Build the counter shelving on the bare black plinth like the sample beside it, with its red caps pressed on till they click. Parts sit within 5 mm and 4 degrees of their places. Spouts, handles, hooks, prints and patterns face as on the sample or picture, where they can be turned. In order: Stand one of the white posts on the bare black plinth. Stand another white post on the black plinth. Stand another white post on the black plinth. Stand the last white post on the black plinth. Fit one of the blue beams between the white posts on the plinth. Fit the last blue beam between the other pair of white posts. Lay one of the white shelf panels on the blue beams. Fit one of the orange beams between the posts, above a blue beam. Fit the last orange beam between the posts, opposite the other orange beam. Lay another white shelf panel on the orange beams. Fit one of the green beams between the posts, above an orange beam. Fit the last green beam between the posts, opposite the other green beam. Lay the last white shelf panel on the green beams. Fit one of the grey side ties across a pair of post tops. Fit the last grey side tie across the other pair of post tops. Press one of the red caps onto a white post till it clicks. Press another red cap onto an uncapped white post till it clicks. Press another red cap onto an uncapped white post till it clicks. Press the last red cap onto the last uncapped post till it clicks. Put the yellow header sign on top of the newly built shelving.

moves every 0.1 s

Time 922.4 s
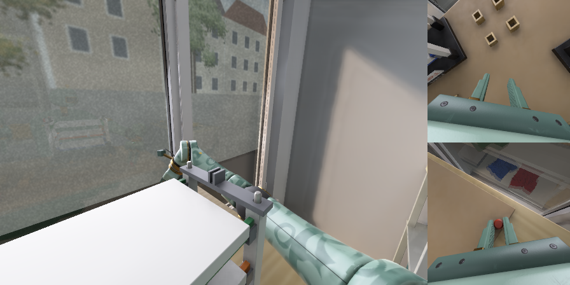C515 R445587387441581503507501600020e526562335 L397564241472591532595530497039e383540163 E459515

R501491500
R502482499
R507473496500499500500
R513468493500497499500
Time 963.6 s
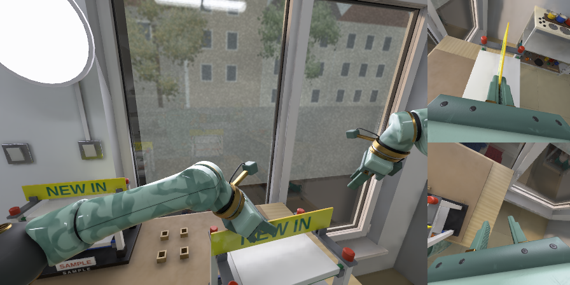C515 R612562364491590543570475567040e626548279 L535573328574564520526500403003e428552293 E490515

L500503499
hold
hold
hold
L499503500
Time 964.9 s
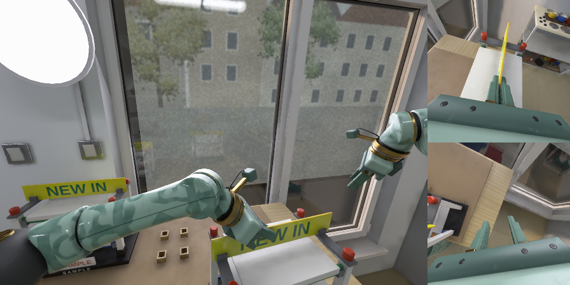C515 R612562364491590543570475567040e626548279 L535577328574564520526500404017e427555292 E490515

hold
L500500499
L500498499
L499491499
L499482499
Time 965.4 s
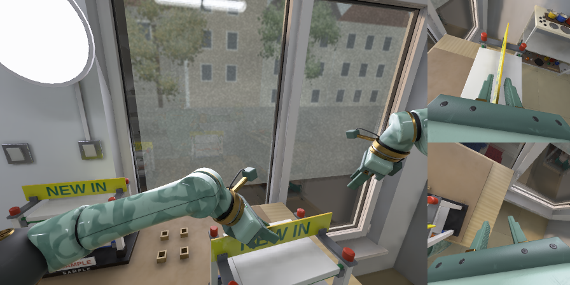C515 R612562364491590543570475567040e626548279 L535575327574564520526500404024e427554292 E490515

L500474499
L498470500500501501500
L486470499503501504500
L471474497505501507500
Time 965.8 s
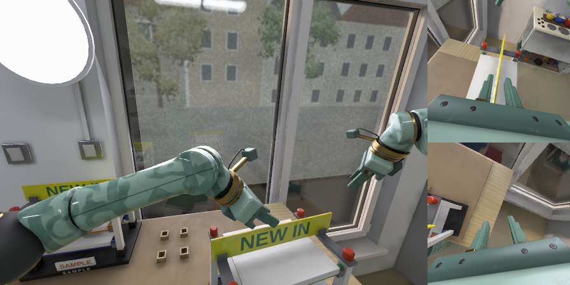C515 R612562364491590543570475567040e626548279 L532563327573566521525502403024e426546292 E490515

L456482495508503511500
L447492495509504514500
L443499495509504516500
L442502495509504516500
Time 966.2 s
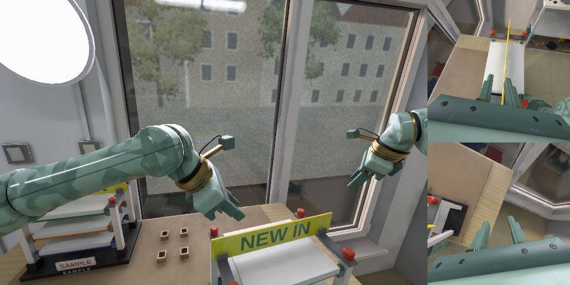C515 R612562364491590543570475567040e626548279 L511559326560575527519519404024e413537287 E490515

L442502494508505516500
L443502494508505517500
L443502494507505517500
L442502494506506517500
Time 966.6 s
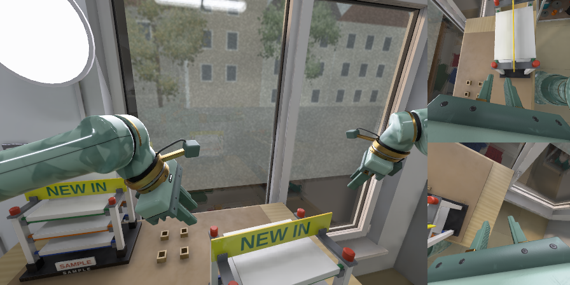C515 R612562364491590543570475567040e626548279 L489559324545583533508533406024e398533279 E490515

L442502494506506518500
L441503494506506518500
L442503494505506517500
L441504494504506518500
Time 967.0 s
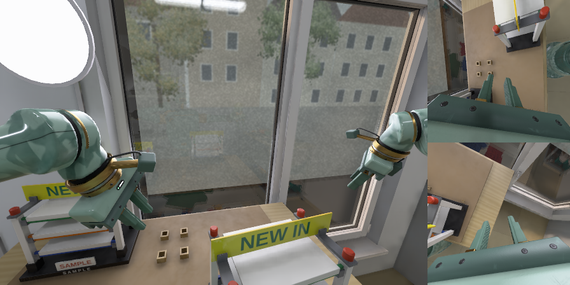C515 R612562364491590543570475567040e626548279 L460560321524589538488542410024e385531268 E490515

L442505494503506518500
L442506494502506518500
L442506494502506518500
L444506494502506517500
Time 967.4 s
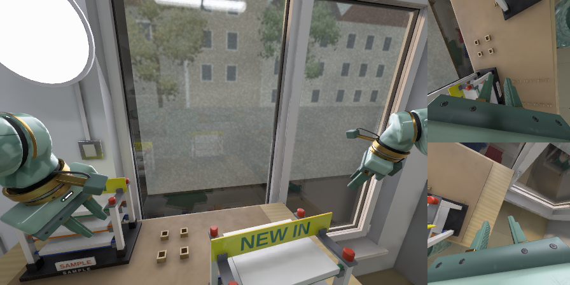C515 R612562364491590543570475567040e626548279 L435562318504591541469540414024e376533256 E490515

L450507495501505514500
L459506496500503510500
L470505497
L481503497
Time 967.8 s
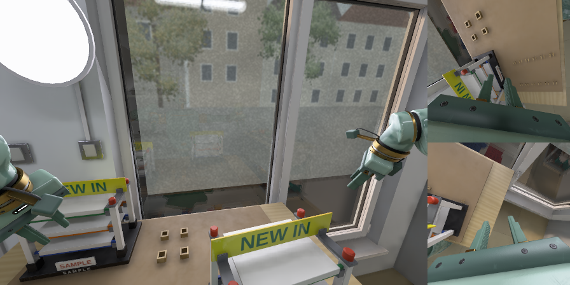C515 R612562364491590543570475567040e626548279 L417565317493591542458535416024e370537247 E490515

L490501498
hold
L500500500
hold
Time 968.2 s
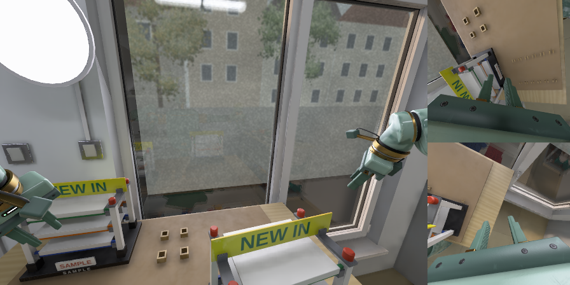C515 R612562364491590543570475567040e626548279 L414565316493591542459535416024e369538245 E490515

hold
hold
hold
hold
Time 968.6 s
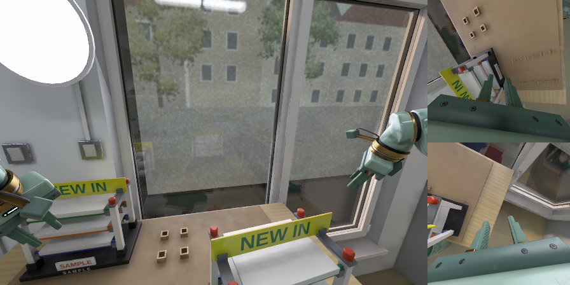C515 R612562364491590543570475567040e626548279 L414565316492591542459535416024e369538245 E490515

hold
hold
hold
hold
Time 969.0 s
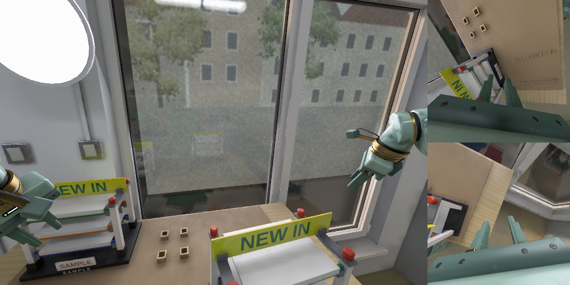C515 R612562364491590543570475567040e626548279 L414565316492591542459535416024e369538245 E490515

done
